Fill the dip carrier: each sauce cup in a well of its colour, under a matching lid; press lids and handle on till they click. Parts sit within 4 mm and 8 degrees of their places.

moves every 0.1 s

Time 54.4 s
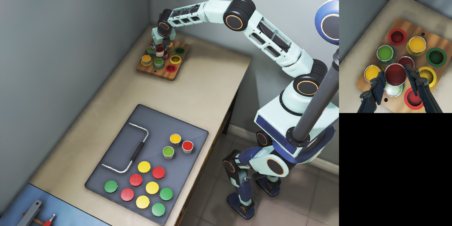C555 R489792554485593534592500540046e563685483

R490500553501499501500
R490500552
R490500548
R492500537
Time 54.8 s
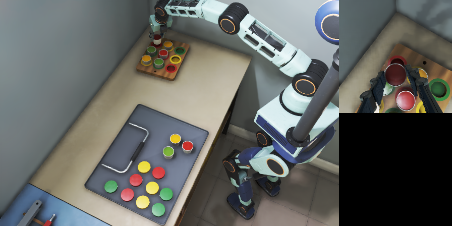C555 R486792576485593534591499540046e562702497

R494500524
R496498512
hold
hold
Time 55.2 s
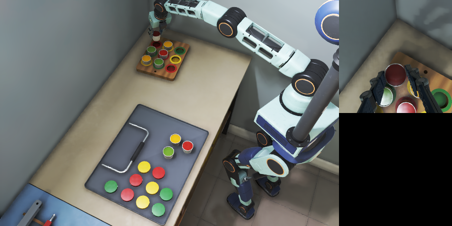C555 R485792580485592535591500541046e562711501

hold
hold
hold
R500508499
R501516497
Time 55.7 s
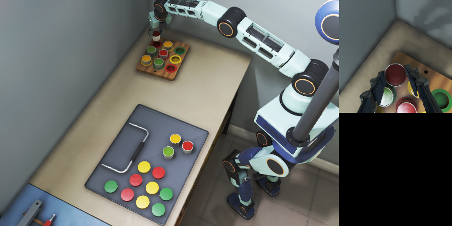C555 R485793580484592535591500541046e562711501

R501522497
R500521498
R500519499
R500513500500500500516
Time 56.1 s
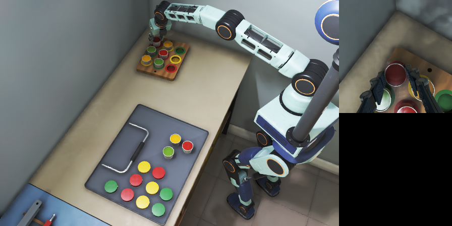C555 R485802579485592535591500541046e561714501

R501507499
hold
R500499500
hold
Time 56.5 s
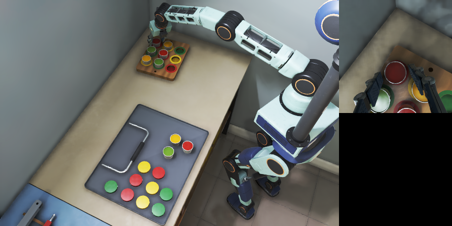C555 R485804579485592535591500541062e561715501

hold
hold
R500490499
R500480495
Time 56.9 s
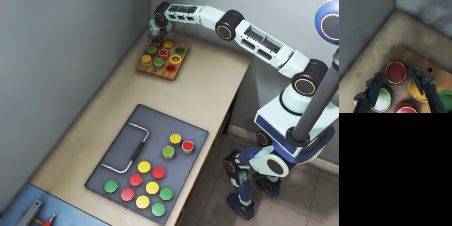C555 R485801579484592535591500541062e561714501

R502476480
R505483463499500499500
R505489452498500499500
R506497449498500499500
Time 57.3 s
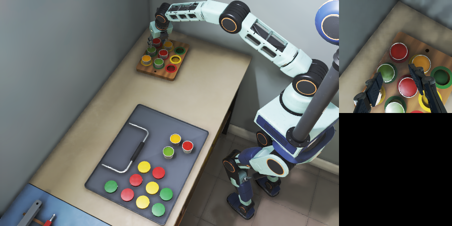C555 R487795562485593534591500541062e562697492

R506500447497500498500
R506500447496500498500
R506501446495500498500
R506501446495500497500
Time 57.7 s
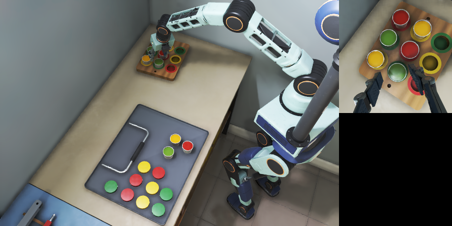C555 R489795538487595529591501541062e562685480

R506500447495500497500
R506500447495500497500
R506501448495500497500
R506501448495500498500
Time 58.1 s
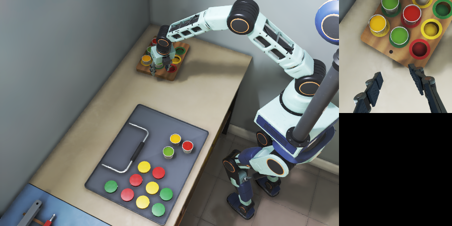C555 R491795518489597523591500541062e563678470

R506500447495500498500
R506500448496500497500
R506501447496500497500e503492484
R506501446495500498500e504493485
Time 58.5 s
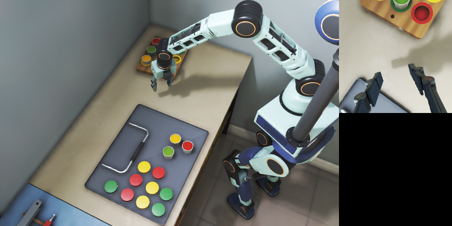C555 R494795491493598516591500541062e565674462

R506499448495500498500e504494484
R506500447495500498500
R506501446495500498500
R506500447496500497500
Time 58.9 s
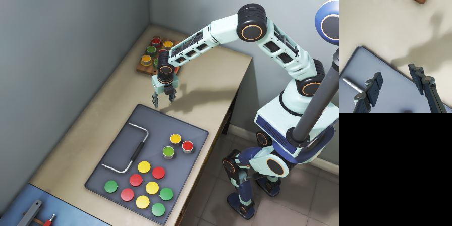C555 R496795468495599509591500541062e566671454

R506500448496500497500
R506500448495500498500
R506501448495500498500
R506500448496500498500
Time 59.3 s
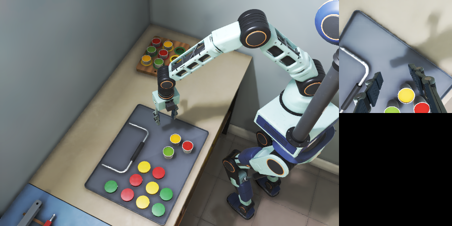C555 R498795445499600503591500541062e567670446

R506500446497500499500
R506500447498500499500
R506501449498500499500
R505501454
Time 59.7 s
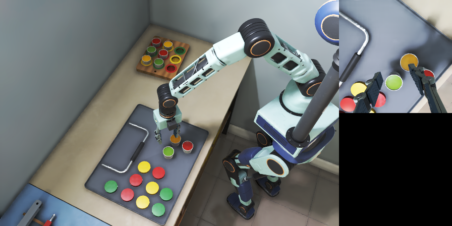C555 R501796422500600500591500541062e567671437

R504500464
R503500478
R501500490
hold
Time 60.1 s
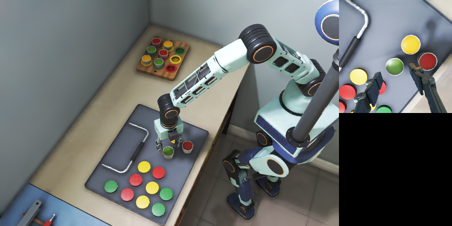C555 R501796413500600500591500541062e568672431

hold
hold
R499507501
R499514502
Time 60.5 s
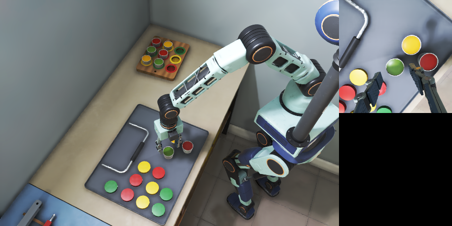C555 R501797413500600500591500541062e567672431

R499520502
R500522501
R500518500
R500513500
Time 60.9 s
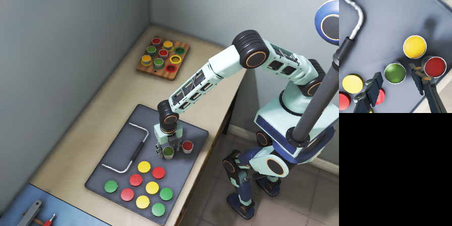C555 R501806414500600500591500541062e563677431

R500506500
hold
R500500500
R500500500500500500482
hold
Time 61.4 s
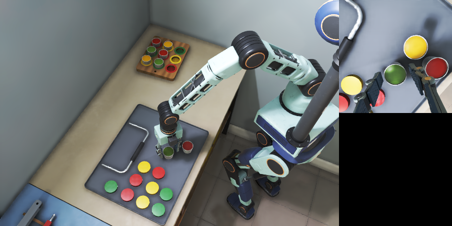C555 R501807414500600500591500541060e563678430

hold
hold
hold
hold
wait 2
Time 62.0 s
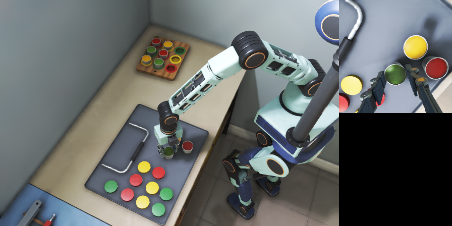C555 R501807414500600500591500541046e563678430

R500489500
R500476502
R501466512
R501464525
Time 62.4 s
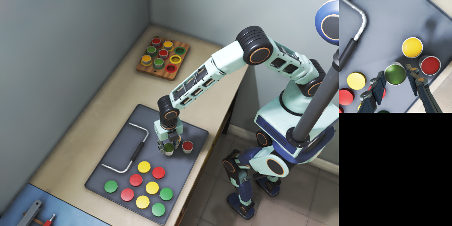C555 R501798416500600500591500541046e567673432

R502474540
R504489550
R504498554
R504500555
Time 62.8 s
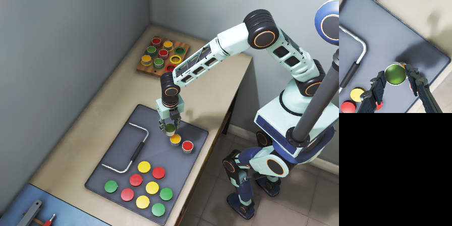C555 R503791433500600500591500541046e571666443

R505500555
R504500555
R505500555
R504501555
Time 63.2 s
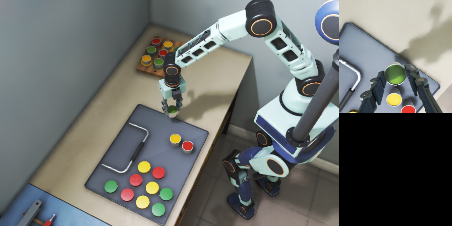C555 R505791460500600500591500541046e572665454

R504501556
R505501556
R505500555
R504500554
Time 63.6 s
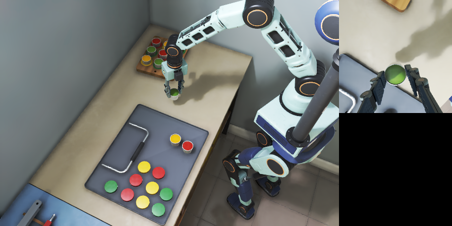C555 R508791484500600500591500541046e573666466

R504500555
R505501555
R505500555
R504501555
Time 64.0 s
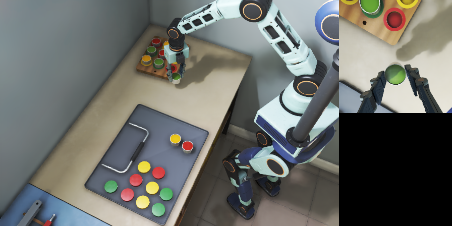C555 R510792509500600500591500541046e573670477

R504501555
R505501555
R505500554
R504500555
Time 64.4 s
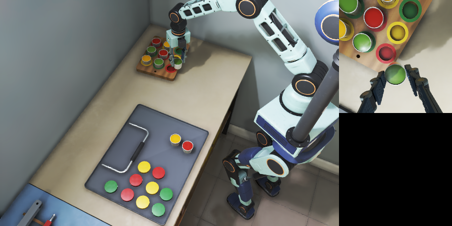C555 R513792533500600500591500541046e573677490

R504501554
R505501555
R505500552
R504500548
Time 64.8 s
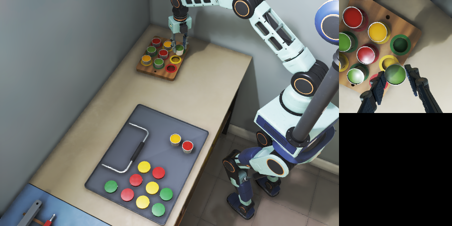C555 R515792557500600500591500541046e574689502

R503501538
R502501525
R500500511
R499499503
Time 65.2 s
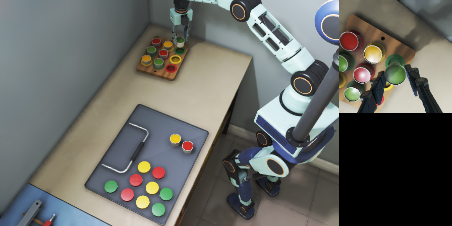C555 R516792569500600500591500541046e574697508

hold
hold
hold
hold
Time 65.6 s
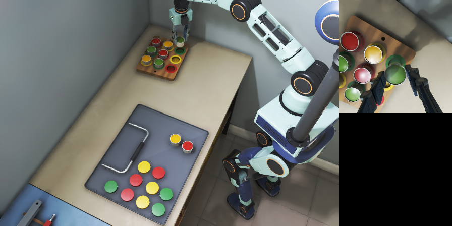C555 R516792569500600500591500541046e574697508

R500509500
R500518500
R501524499
R501524499
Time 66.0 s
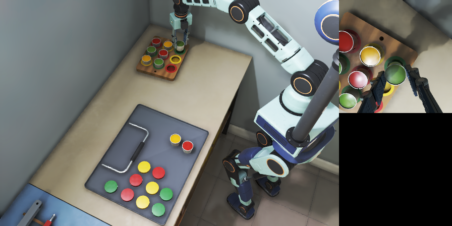C555 R516800568500600500591500541046e573700509

R500521499
R499515500500500500516
R500507500
hold
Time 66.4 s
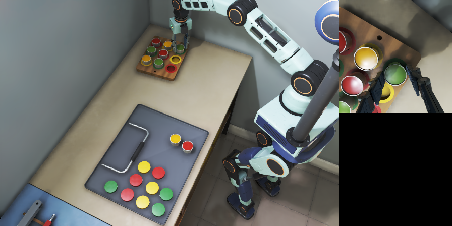C555 R516806568500600500591500541057e572703510

hold
hold
hold
R500489500
R499479497
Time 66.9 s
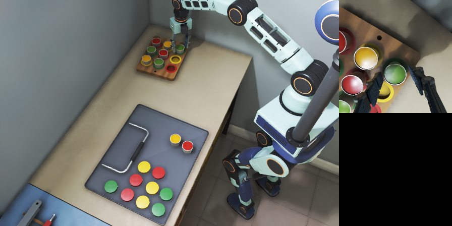C555 R516804568500600500591500541062e572702509

R499476483
R498479467
R498486455
R498495449
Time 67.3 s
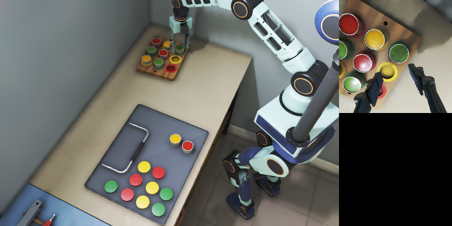C555 R515795555500600500591500541062e573688501

R498500449
R498500448
R498500447
R498500448
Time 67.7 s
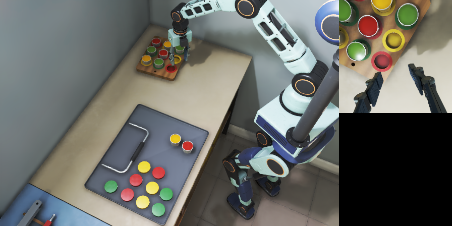C555 R514795533500600501591500541062e573677490

R498500448
R498499448
R498500448
R498500448
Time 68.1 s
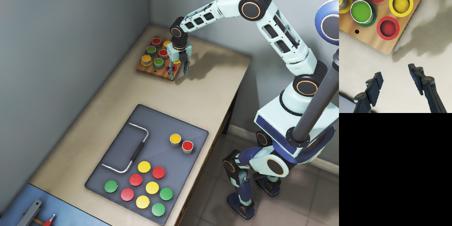C555 R513795509500600501591500541062e573670478

R498500448
R498500447
R498500448
R498500447
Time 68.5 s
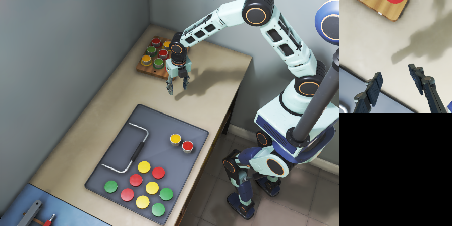C555 R512795486500600500591500541062e573666466

R498500447
R497500449
R498500448
R498501447
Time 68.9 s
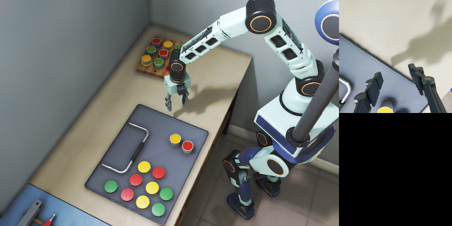C555 R510795466500600500591500541062e572665455

R498501448
R498501447
R498500449
R498500454
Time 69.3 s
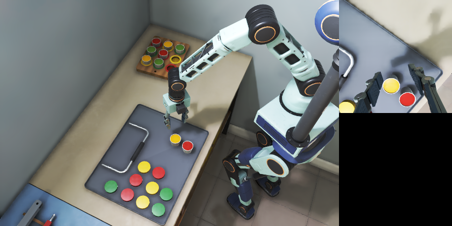C555 R509796440500600500591500541062e572665444

R499500465
R500500478
R499500490
hold
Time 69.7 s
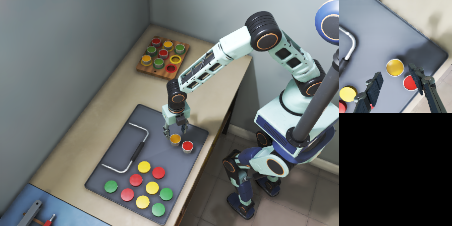C555 R509796429500600500591500541062e571666438

R500500500
hold
R500501500
R500507501
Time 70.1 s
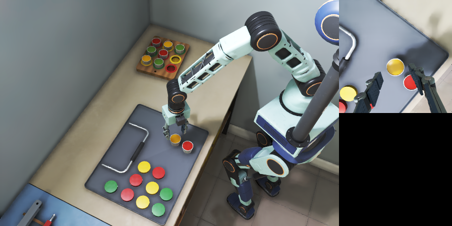C555 R509796429500600500591500541062e571666439

R500514501
R500519501
R500521500
R500518500
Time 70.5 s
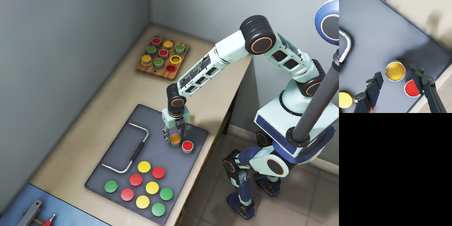C555 R509803430501600500591500541062e568670438

R500513500
R500507500
hold
hold
